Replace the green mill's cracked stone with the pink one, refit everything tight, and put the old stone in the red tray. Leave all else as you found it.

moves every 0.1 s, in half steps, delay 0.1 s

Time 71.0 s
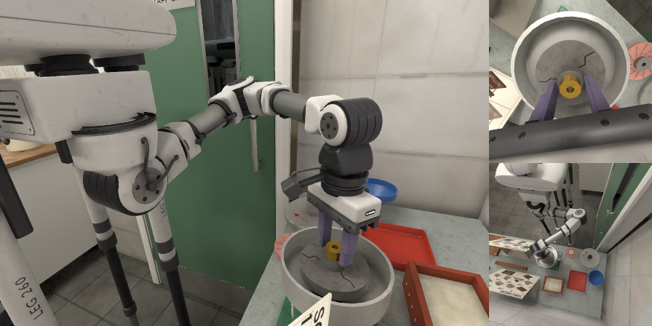C523 R535582336500600500480500598042e498526418

R500500500500616498500e510542504
R500500500500616498500
R500502500500618500500
R500500500500618500500
R500500500500616500500
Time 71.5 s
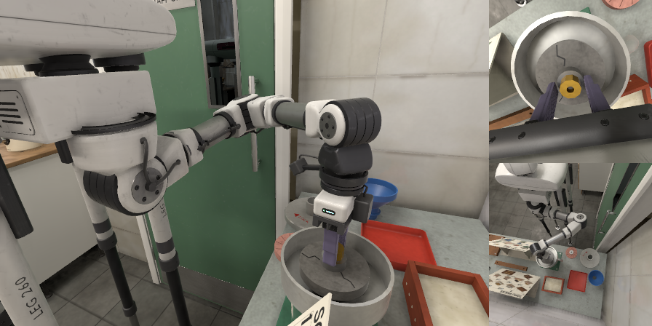C523 R535582336500600500575500566042e500536418

R500500500500616498500e500496498
R500500500500616498500
R500500500500616500500
R500500498500616500500e500500502
R502500500500616500500e496484502
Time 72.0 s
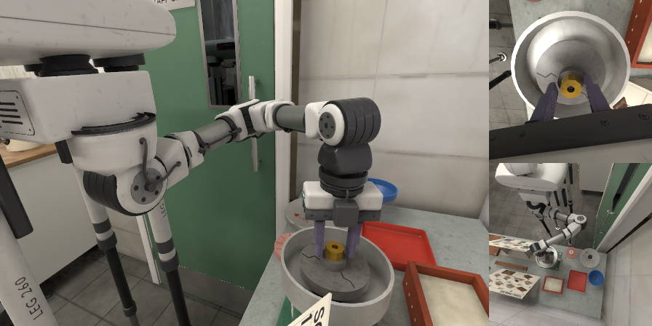C523 R535582336500600500595500468042e501537418

R500500500500618500500
R500500500500618500500e502512502
R500500500498616498500e494490502
R500500500500616498500
R498500500500616500500
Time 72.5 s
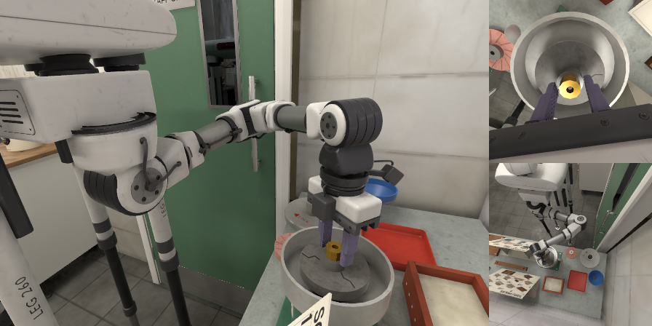C523 R535582336500600500520500402042e500536418

R500500498500610500500e506510496
R502502500500570500500
R500500502500528500500e496490502
hold
hold
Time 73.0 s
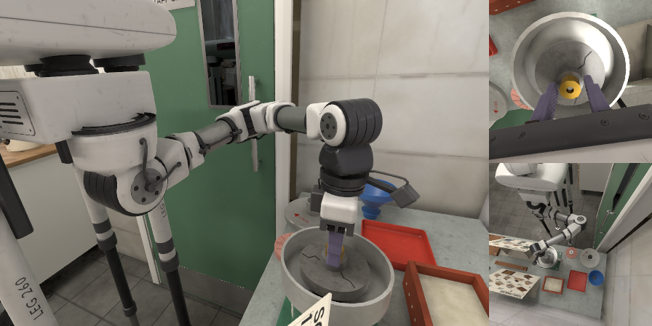C523 R535582336500600500458500409042e500537418

R500500500500498500460
R500500500500500500460
R500500500500500500460
hold
R500500500500500500460
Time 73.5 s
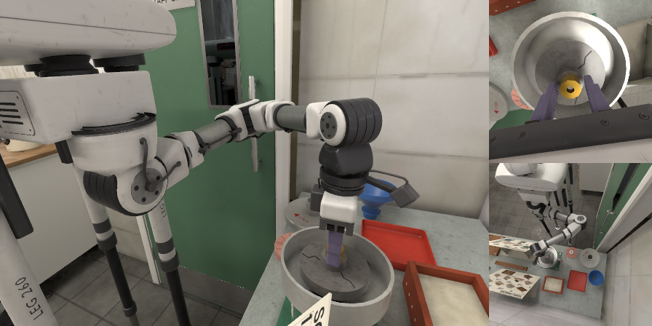C523 R535582336500600500458500409032e500537418

hold
R500500500500492500500
R500500500500452500500
R500500500500410500500
R500500500500388500500
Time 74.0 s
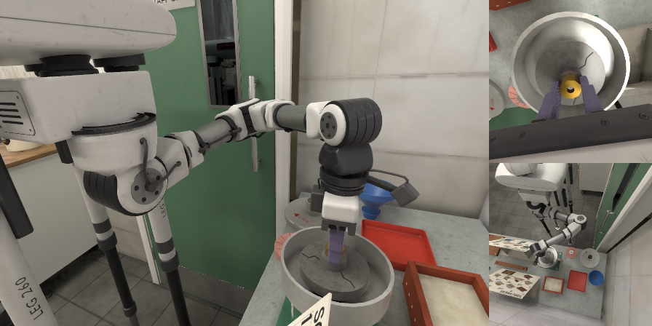C523 R535582336500600500480500402030e499534418

R500500498502384500500
R500500498500384502500
R500500498500384502500
R500500498500384502500
R500500498500384500500
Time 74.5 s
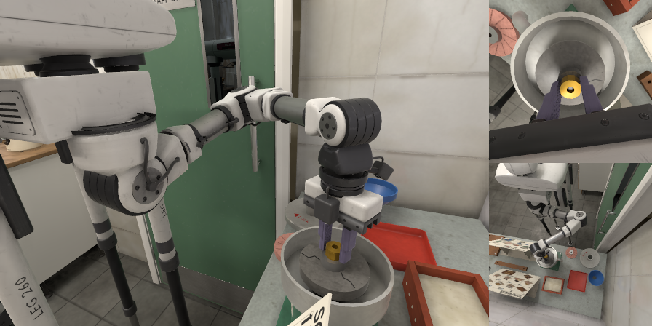C523 R535582336500600500574500433030e497525418

R500500498500384502500
R500500498500382502500
R500498498500382502500
R500498498500384502500e498490498
R500498498500384502500e502498498
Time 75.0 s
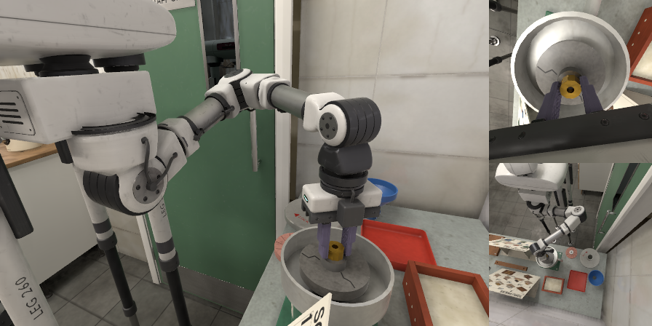C523 R535582336500600500595500531030e495517417

R500498498500384502500e504506500
R500498498500384502500e502502500
R500498498500384502500e500498500
R500498498500382502500e502504502
R500498498500382500500
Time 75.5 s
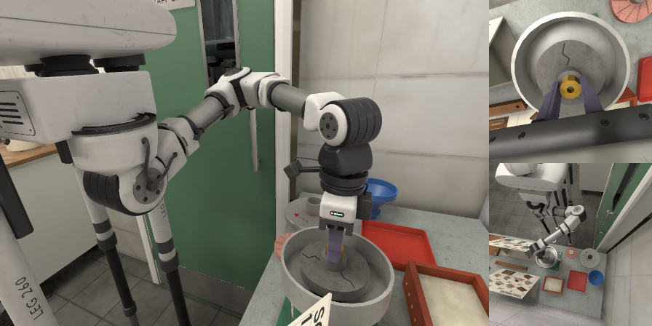C523 R535582336500600501522499598030e495517417

R500498498500384500500e502506502
R500498498500384500500e500504502
R500498498500384502500e502506502
R500498498498382502500e500500500
R500498498500382500500
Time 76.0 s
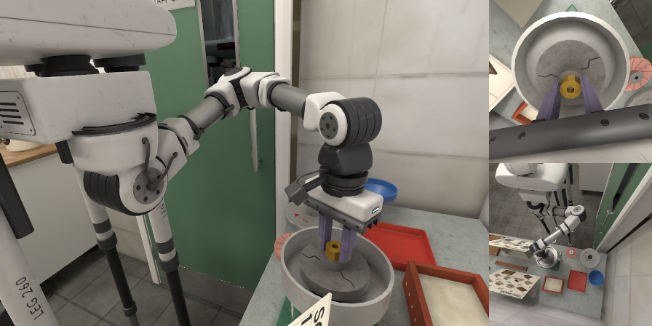C523 R535582336500600500426500568030e495517417

R500498498500392500500e492470492
R500500498500430500500
hold
hold
hold
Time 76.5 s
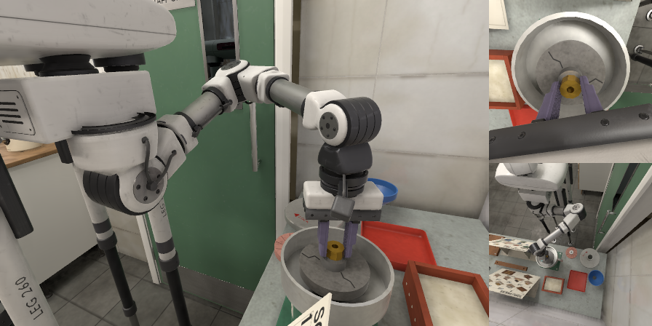C523 R535582336500600500401500511030e494513416

R500500498500500500515
R500500498500500500512
hold
hold
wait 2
R500500502500526500500
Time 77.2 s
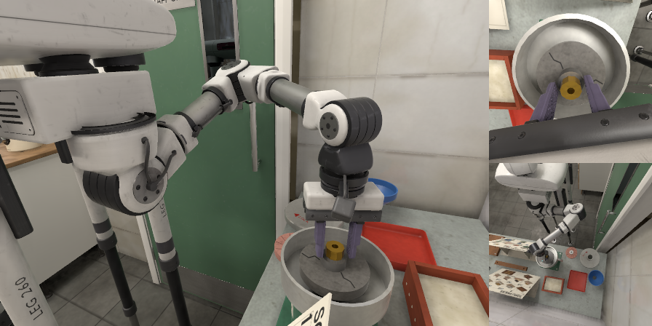C523 R535582336500600500401500511042e494513415

R500500502500570500500
R500500500500604500500
R500500500500616500500
R500500500500616500500
R500500500500616500500
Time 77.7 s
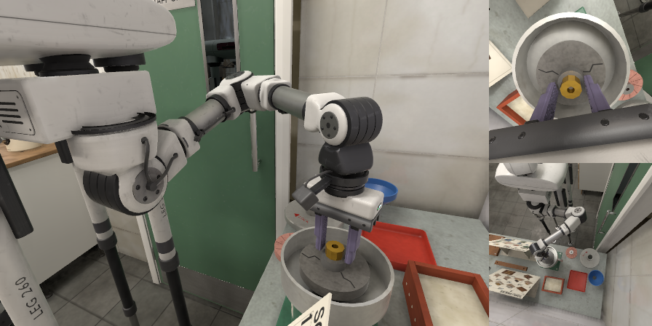C523 R535582336500600500434500575042e496519417

R500500500500616498500
R500500500498616498500e510544504
R500500500500618500500
R500500500500618500500
R500500500500616500500
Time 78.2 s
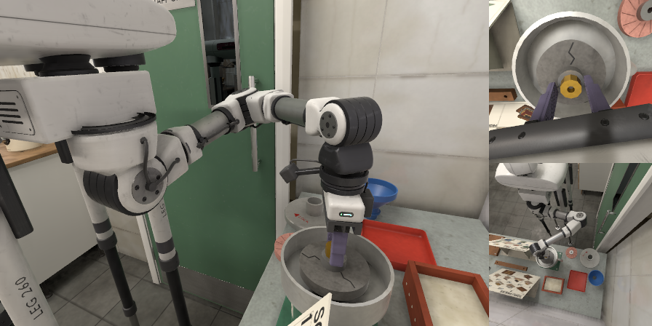C523 R535582336500600500532500595042e499530418

R500500500500616500500
R500500500500616498500
R500500500498616498500e500508500
R500502500500616500500e498496502
R500500502500616500500
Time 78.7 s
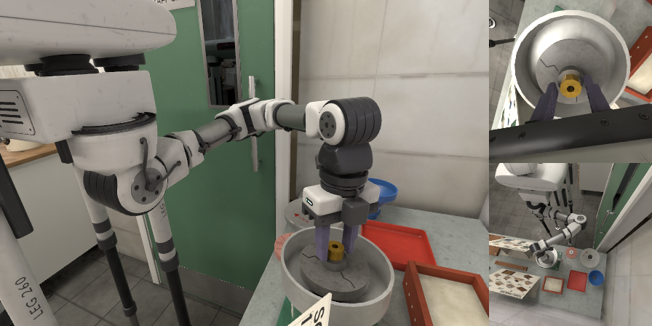C523 R535582336500600500600500510042e500535418

R500500500500618500500e502508500
R500500500500618500500e498494502
R500500500500616498500
R500500500500616500500
R500500500500616500500e500498500
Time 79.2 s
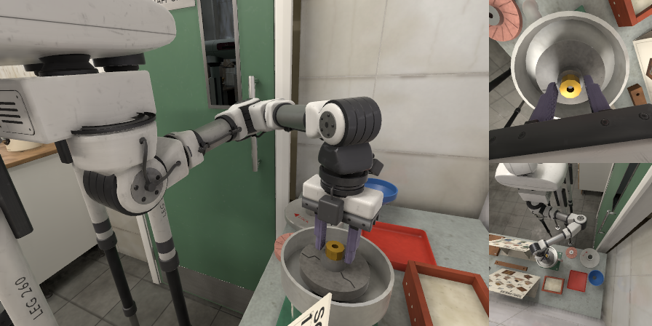C523 R535582336500600500558500419042e501538418

R502500500500616500500e496484502
R500500500500616498500
R500500500498618500500e500504500
R500500500500592500500e494484504
R500500500500546500500
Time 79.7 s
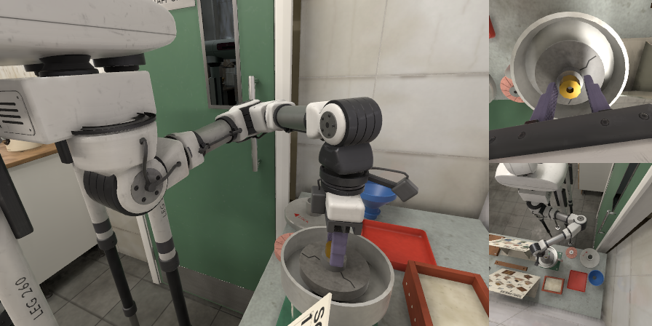C523 R535582336500600500464500407042e500536418

hold
R500500500500502500500
hold
R500500500
R500500500500498500460
R500500500500500500460
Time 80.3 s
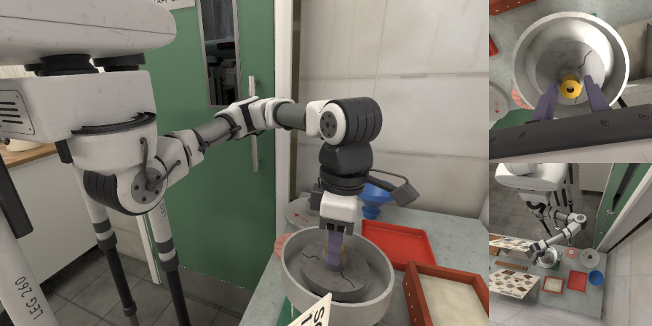C523 R535582336500600500458500409042e500535418

R500500500500500500460
hold
hold
hold
R500500498500500500469
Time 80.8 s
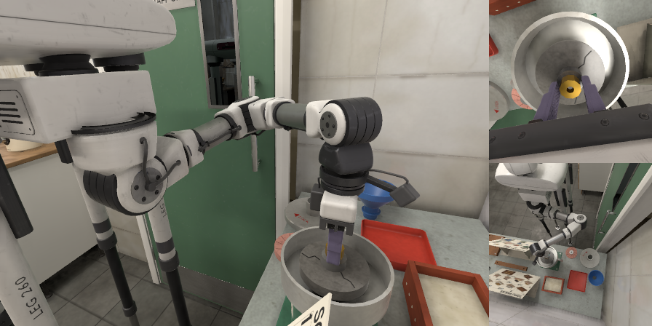C523 R535582336500600500459500409031e500535418

hold
R500500500500474500500
R500500500500430500500
R500500500500398500500
R500500498500386500500
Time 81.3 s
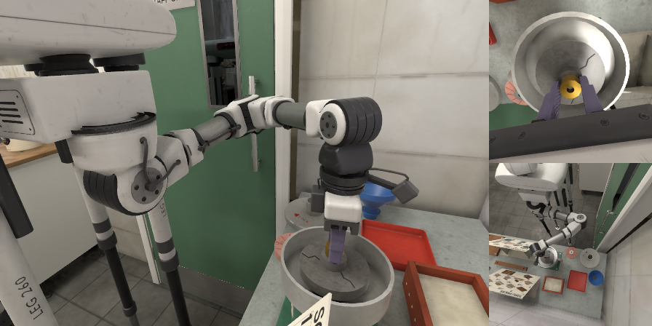C523 R535582336500600500489500401030e499532418

R500500498500384500500
R500500498500382500500e488458498
R500500498500382502500
R500500498500384502500
R500500498500384502500
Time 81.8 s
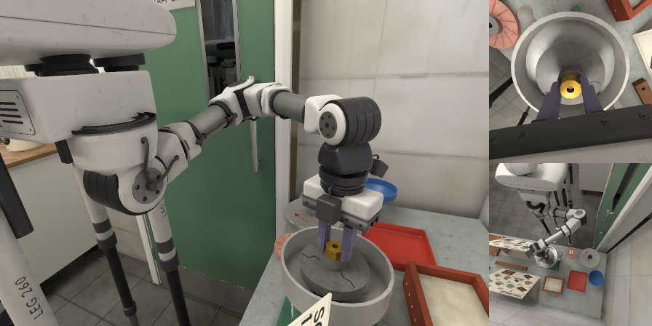C523 R535582336500600500581500441030e496521417

R500500498500384500500
R500500498500384502500e498490498
R500500498500384502500
R500500498500382502500e504506500
R500500498500382502500e502502500
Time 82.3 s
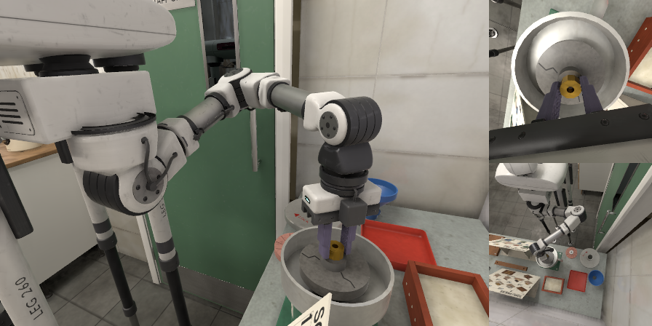C523 R535582336500600500592500540030e495517416

R500500498500384502500e502504500
R500500498500384502500e502506502
R500500498500384502500e500498500
R500500498498382500500e502506500
R500500498500382500500e500498500
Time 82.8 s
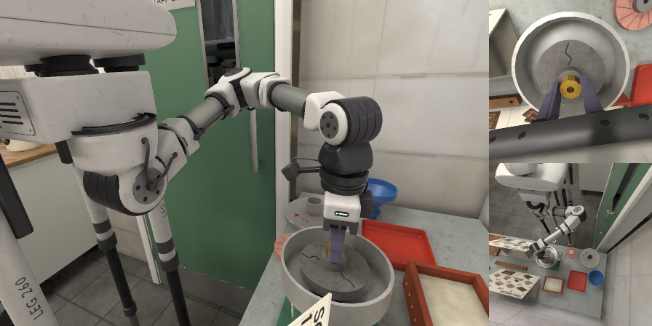C523 R535582336500600501511499599030e495517417

R500500498500384502500e502508504
R500500498498384500500e500502500
R500500498500384500500e500500500
R500500498500384502500e500502502
R500500498498382502500
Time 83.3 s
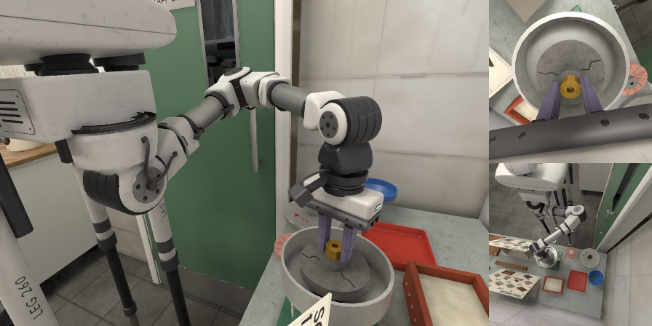C523 R535582336500600500420500560030e495517417

R500500498500408500500e494480496
R500500498500452500500
hold
hold
hold
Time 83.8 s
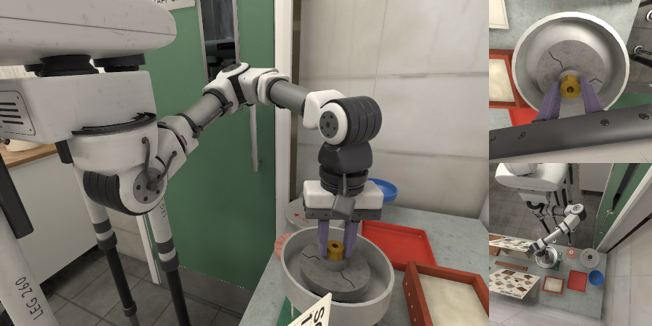C523 R535582336500600500401500511030e494514416

R500500498500502500514
R500500498500502500512
hold
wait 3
R500500502500524500500
R500500502500566500500
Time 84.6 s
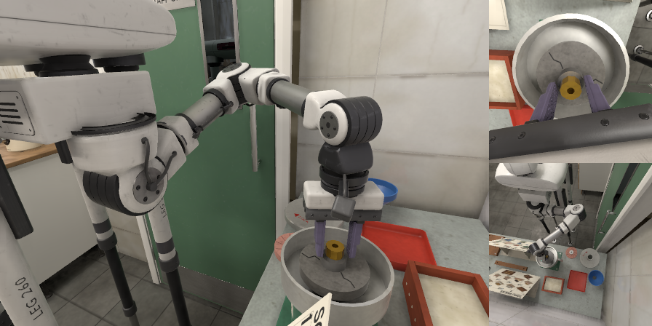C523 R535582336500600500401500513042e495515416

R500500500500598500500
R502500500500610500500
R500500500500612500500
R500500500500612500500
R500500500500612500500
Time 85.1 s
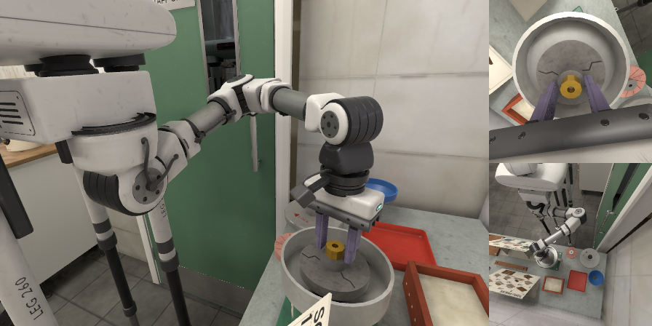C523 R535582336500600500447500585042e497524418

R500500500498610500500e510542504
R500500500498610498500
R500500500500612498500
R500500500500612500500
R500500500500612500500
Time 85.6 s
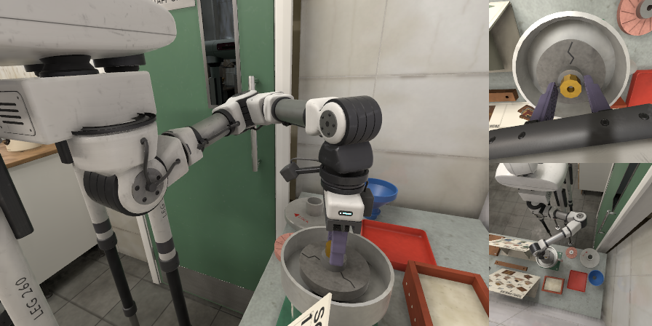C523 R535582336500600500543500590042e500533418

R500502500500610500500
R500502500500610498500e500500500
R500500500500610498500e496490502
R500498502500612500500
R500500500500612500500e502508500
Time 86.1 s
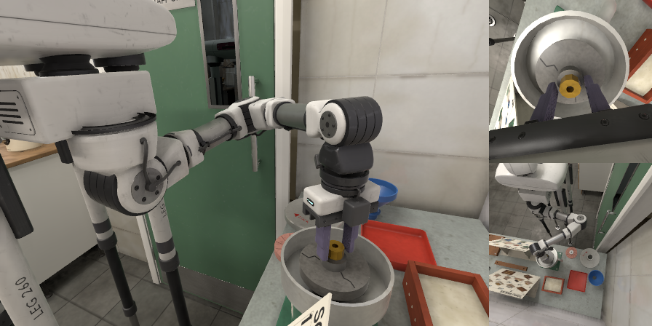C523 R535582336501600500597499523042e500535418

R500502500500612500500e498492500
R500500500500610500500
R498500500500610500500
R500500500498612500500e496494502
R500500500498612500500
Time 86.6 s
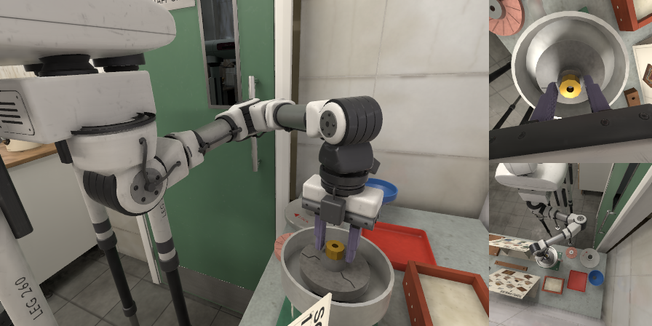C523 R535582336500600500565500424042e500537418

R500498500500588498500
R500500498500544500500
R502500500500512500500
hold
hold
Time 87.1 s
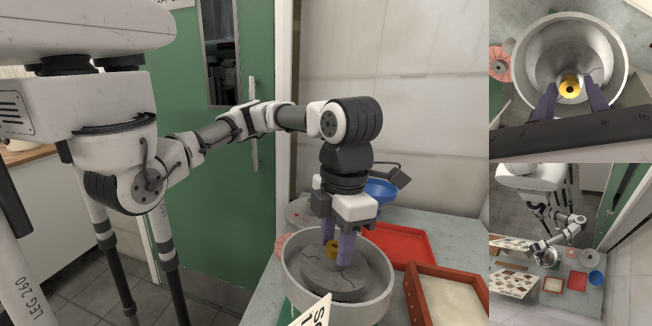C523 R535582336500600500520500402042e501537418

R500500500500500500460
R500500500500500500460
R500500500500500500460
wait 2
R500500500500500500469
hold
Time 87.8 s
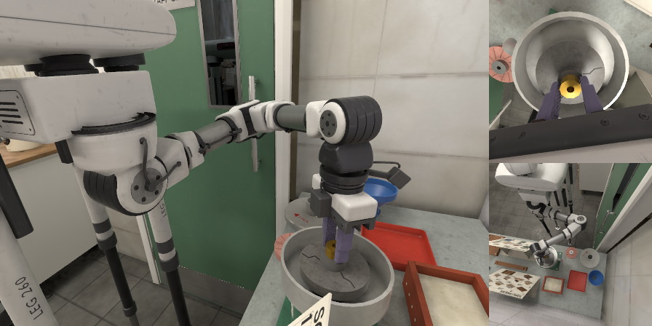C523 R535581336500600500520500402030e501537418

hold
R500500500500476500500
R500500498500434500500
R500500498500402500500
R500500498500390500500
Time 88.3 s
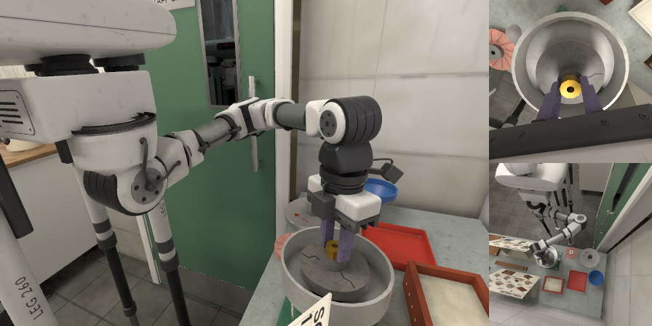C523 R535581336500600500556500417030e500534418

R500500500500388502500
R500500500500388502500
R500500498500388502500
R500500498500388502500
R500500498500388502500
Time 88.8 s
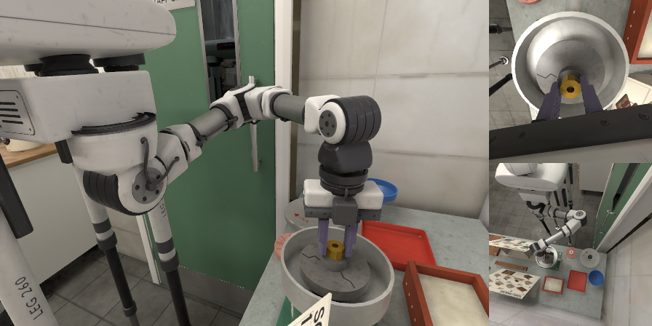C523 R535581336500600500600500503030e497525418

R500500498500390502500
R500500498500390502500
R500500498500388502500
R500500498500388502500e498488496
R500500498500388502500e500496498
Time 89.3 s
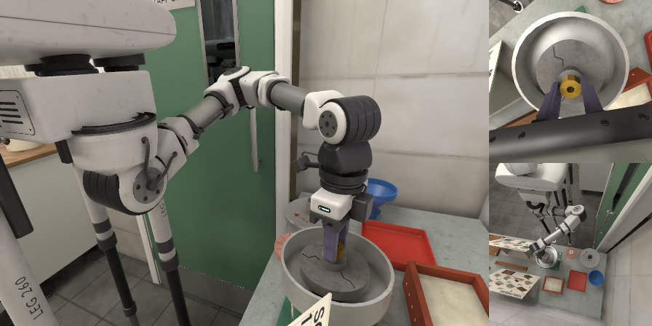C523 R535581336501600500551499586030e495516416

R500500498500390502500e504508502
R500500498498390502500e502504500
R500500498498388502500e500504502
R500500498498388502500e502506500
R500500498500388502500e500498500
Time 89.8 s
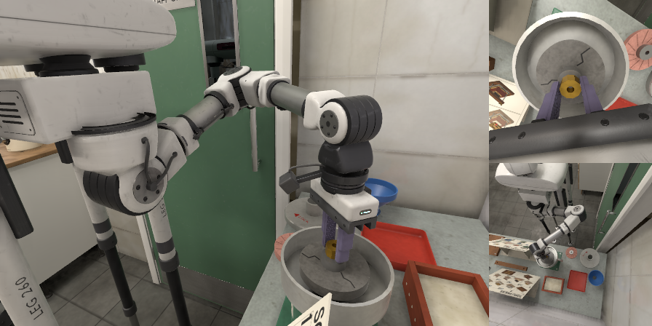C523 R535581336500600500456500590030e495517417

R500500498500388502500e502508504
R500500498500388500500e500500500
R500500498500390500500
R500498498500414500500
R500496498500456500500
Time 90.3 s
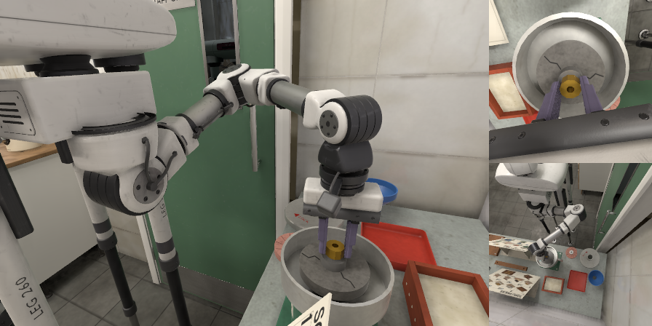C523 R535581336500600500401500517030e494513416

R500494500
R500492500498498500500
R500492498
hold
hold
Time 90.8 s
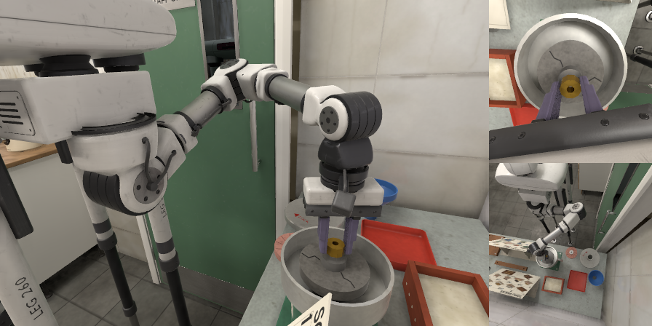C523 R535580336500600500401500511030e493512415

hold
R500480500500512500500
R502460502500530500500e500510504
R506442510500558500500e502528512
R511434522500586500500e502534514
R519440541500602500500e497536518
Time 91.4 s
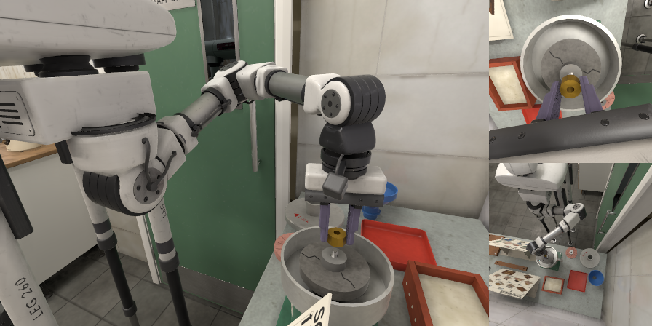C523 R536571337500600500408500540030e493516417

R528454559500606500500
R534474571500608500500
R539490575500608498500
R539498575500608498500
R537500575502606498500e483530517
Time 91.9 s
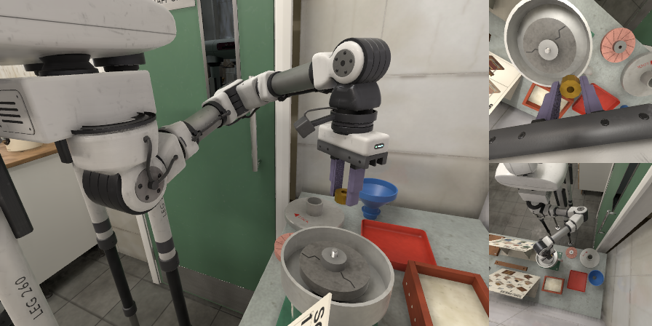C523 R544563353500600499479501598030e491529423

R537500575502604498500e474498513
R539500575500604498500e472484511
R538500573500604498500e474482509
R536502573500604498500e472474507
R534518567502604498500e474470505
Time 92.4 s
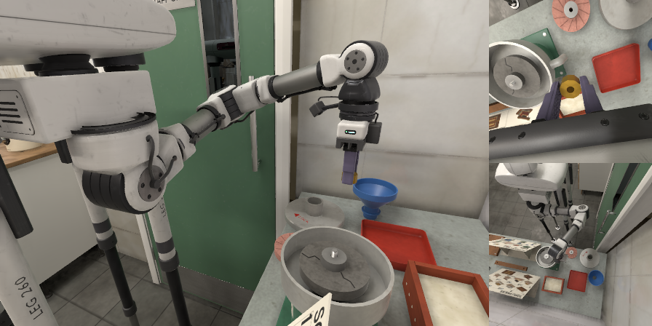C523 R554563372500600500566500575030e484526426

R530538559500606498500e484498507
R524560547500608498500
R517574535500610498500
R513580524502610498500
R509584518502610498500
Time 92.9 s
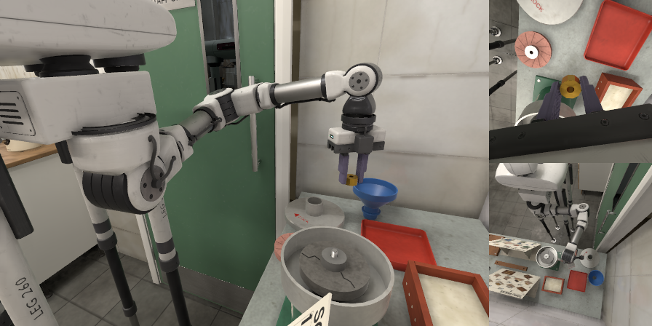C523 R561576385500600500599500488030e482535428

R506584514500610500500
R504586510500608500500
R504584508500606498500
R502582506500604498500
R502582504500586498500
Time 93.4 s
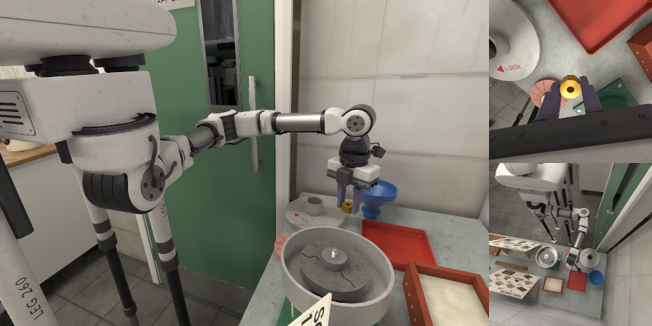C523 R562598388500600500547500412030e482548429

R502584504500562500500
R500584502500544500500
R500584500500532500500
R500570500502520498500
R500552500
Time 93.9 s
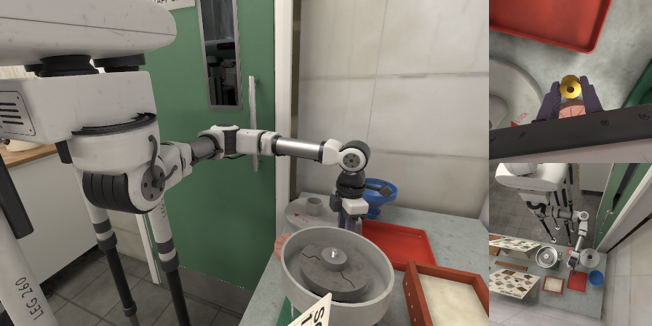C523 R562620389500600500501500400030e482558429

R500528502
hold
hold
hold
R500508498
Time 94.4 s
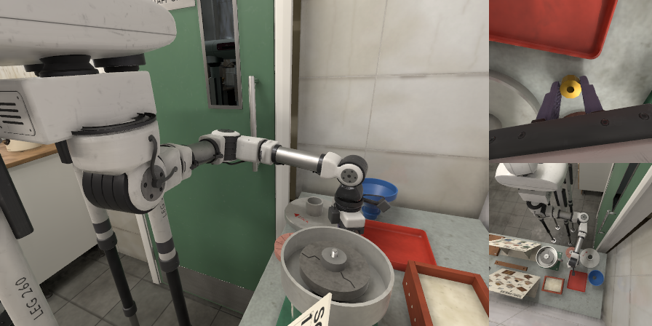C523 R562626389500600500499500400030e481559429

R500516498
R500518500
R500514500
hold
R500502500
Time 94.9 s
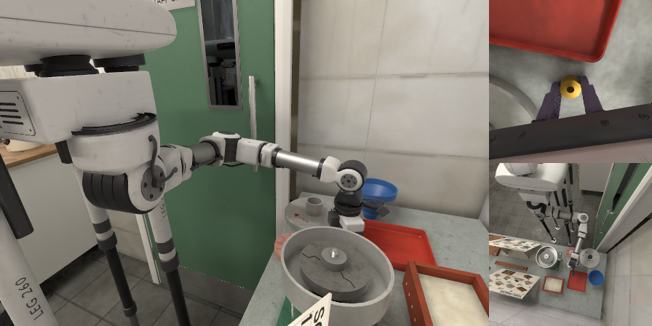C523 R562629389501600500499500400030e482561428

hold
hold
R500500500
hold
hold
hold
R500500500500500500520
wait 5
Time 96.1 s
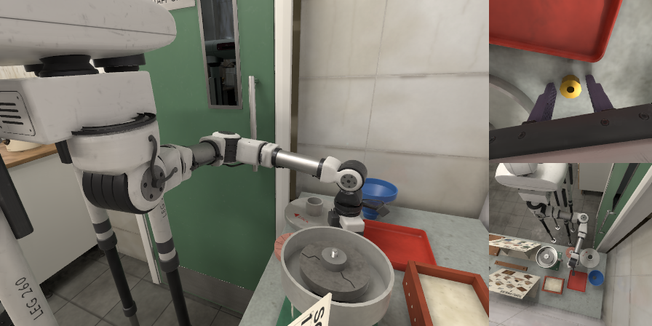C523 R562629389500600500499500400050e482561428

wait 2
R500480500
R500458500498500500514
R500426498
R498404496
R496384490
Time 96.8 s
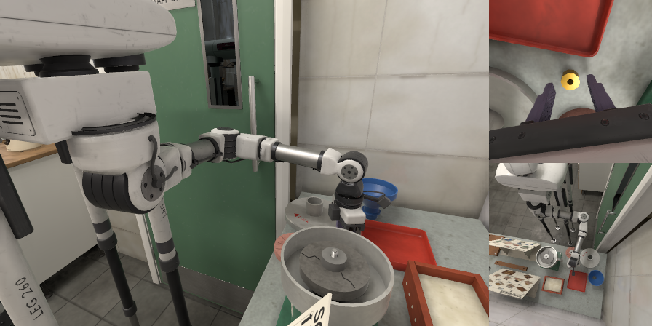C523 R562618389501600500499500400054e481553429

R491376482500502502500e506442502
R485376470500504502500
R479382459
R468394439500504500500
R459410419
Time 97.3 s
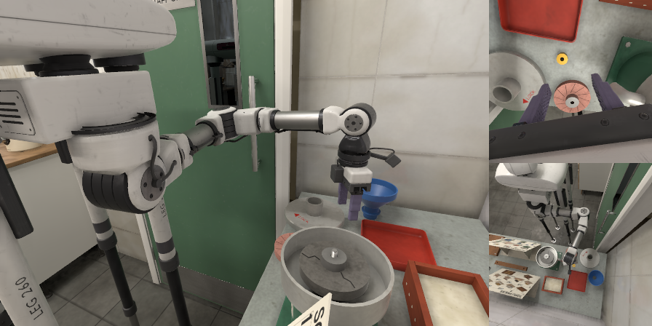C523 R558587381500600500498500400064e482538429

R451440402500504502500
R446466390500504502500
R442488386
R442498384498502500500
R446504392498504500500
